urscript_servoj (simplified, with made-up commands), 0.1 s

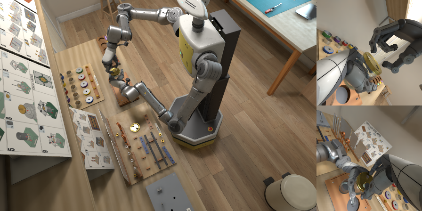R joints 67 58 -52 130 66 -74 49, 579 -90 1087, -1 4 -100, 79 61 2, 17, tips 16 27 122, 17 73 123, 7 47 80, -11 43 72. L joints 31 21 -42 114 49 -30 80, 572 -130 1029, -25 -96 -8, -97 25 1, 23, tips 12 -14 135, 25 -57 127, 5 -48 127, -12 -56 126. Torso joints 725. Base. Camera 495 854 2061, -9 -51 -85, -95 30 -8
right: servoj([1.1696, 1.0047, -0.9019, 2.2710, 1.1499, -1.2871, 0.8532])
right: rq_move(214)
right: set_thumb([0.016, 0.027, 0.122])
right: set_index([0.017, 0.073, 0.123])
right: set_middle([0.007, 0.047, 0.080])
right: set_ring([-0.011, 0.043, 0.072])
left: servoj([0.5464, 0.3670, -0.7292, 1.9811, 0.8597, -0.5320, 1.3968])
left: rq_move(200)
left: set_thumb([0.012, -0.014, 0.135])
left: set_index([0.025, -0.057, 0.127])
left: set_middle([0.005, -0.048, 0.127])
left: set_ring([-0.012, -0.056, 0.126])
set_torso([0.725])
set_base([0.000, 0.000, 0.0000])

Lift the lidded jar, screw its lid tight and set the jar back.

right: servoj([1.1584, 1.0004, -0.9087, 2.2695, 1.1407, -1.2788, 0.8417])
right: rq_move(213)
right: set_thumb([0.015, 0.027, 0.122])
right: set_index([0.017, 0.074, 0.123])
right: set_middle([0.007, 0.047, 0.081])
left: servoj([0.5470, 0.3671, -0.7291, 1.9817, 0.8585, -0.5339, 1.3977])
left: rq_move(237)
left: set_thumb([0.016, -0.036, 0.134])
left: set_index([0.023, -0.050, 0.125])
left: set_middle([0.005, -0.041, 0.123])
left: set_ring([-0.012, -0.049, 0.123])
